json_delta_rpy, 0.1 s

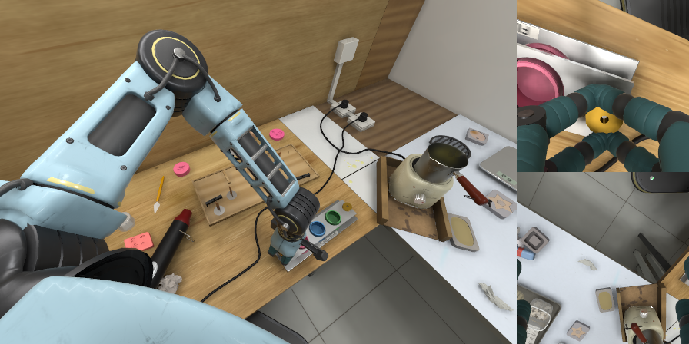R 271 -412 470, 0 0 -100, 0 100 0, 112, tips 19 -66 131, 19 66 131, -19 66 131, -19 -66 131. L 324 52 49, 0 0 -100, -98 21 0, 0, tips 20 0 126, 19 -6 131, -19 -1 128, -19 6 130. Base. Head 26 51. Camera 121 31 626, 56 27 -78, 44 -90 0

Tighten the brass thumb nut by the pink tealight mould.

{"left": {"position": {"x": 0.2, "y": -0.3, "z": 0.2}, "rotation": {"roll": 0.0, "pitch": -0.1, "yaw": -11.7}}}
